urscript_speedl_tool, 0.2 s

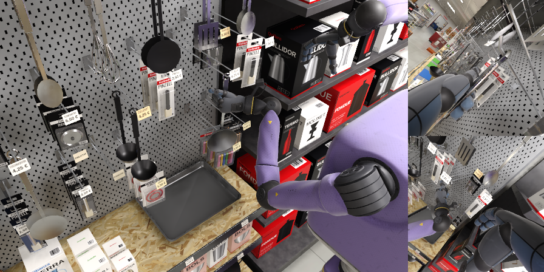R 343 541 932, 0 100 0, -61 0 79, 83, tips 17 -11 104, 26 92 107, 7 92 107. L 32 699 1014, -67 -1 74, 74 -1 67, 0, tips 58 -82 67, 26 -22 57, 7 -22 57. Camera 2250, 0 66 75, 100 0 0

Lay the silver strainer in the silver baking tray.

speedl(in_tool([0.000, 0.000, 0.000, 0.00, 0.00, 0.00]), a=5) # right
rq_move(0) # right
set_thumb([0.000, 0.000, 0.000]) # right
set_index([0.000, 0.000, 0.000]) # right
set_middle([0.000, 0.000, 0.000]) # right
speedl(in_tool([0.016, -0.013, -0.005, 0.07, -0.01, 0.01]), a=5) # left
rq_move(255) # left
set_thumb([0.000, 0.000, 0.000]) # left
set_index([0.000, 0.000, 0.000]) # left
set_middle([0.000, 0.000, 0.000]) # left
